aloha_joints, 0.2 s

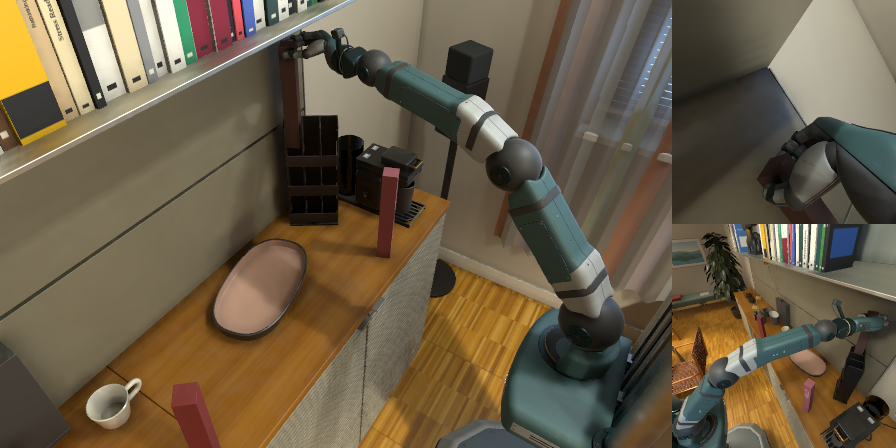R joints 11 37 47 12 78, 865 -122 1389, 88 43 -20, 45 -89 11, 33, tips 15 21 124, 20 69 125, 4 69 125. Torso joints 591. Camera 144 767 1852, 41 -62 -66, -83 -55 0
[0.195, 0.639, 0.814, 0.209, 1.365, 0.35, 0.015, 0.021, 0.124, 0.020, 0.069, 0.125, 0.004, 0.069, 0.125, 0.591]

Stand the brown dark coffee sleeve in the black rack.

[0.194, 0.612, 0.910, 0.138, 1.363, 0.19, 0.015, 0.030, 0.122, 0.021, 0.062, 0.124, 0.004, 0.067, 0.125, 0.591]
